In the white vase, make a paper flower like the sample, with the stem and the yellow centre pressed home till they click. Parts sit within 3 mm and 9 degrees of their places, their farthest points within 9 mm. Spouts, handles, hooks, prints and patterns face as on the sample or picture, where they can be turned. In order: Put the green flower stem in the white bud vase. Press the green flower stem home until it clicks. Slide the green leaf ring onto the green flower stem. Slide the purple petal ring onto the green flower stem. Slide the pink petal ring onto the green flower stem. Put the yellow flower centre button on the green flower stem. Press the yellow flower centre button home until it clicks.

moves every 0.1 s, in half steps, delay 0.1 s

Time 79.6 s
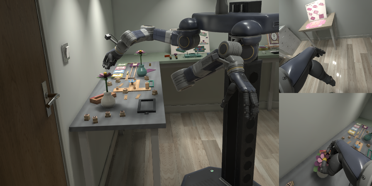C518 R445581633451585480462500592026t516519609i516577610m507543574r490540566l478539559e512542690 L581596482473596489450496587096t515512623i521394624m504394625r487393622l472396602e546587563

R569460528492500523500t499496500
R579468531492500523500i500501500
R579480531492500519500e572484548
R567488526493500513500e565480537
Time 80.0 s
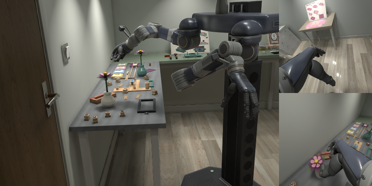C518 R459573639438574475462500592033t515514610i515580611m507543574r490540566l478539559e526540701 L581595482473596489450496587096t515512623i521394624m504394625r487393622l472396602e546587563

R552492518497500506500e544494522
R529496508
hold
R502500500
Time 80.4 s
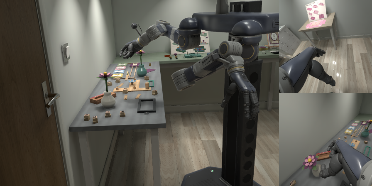C518 R468572643435571473462500592033t515513609i515580611m507543574r490540566l478539559e532540705 L581595482473596489450496587096t515512623i521394624m504394625r487393622l472396602e546587563

hold
hold
hold
hold
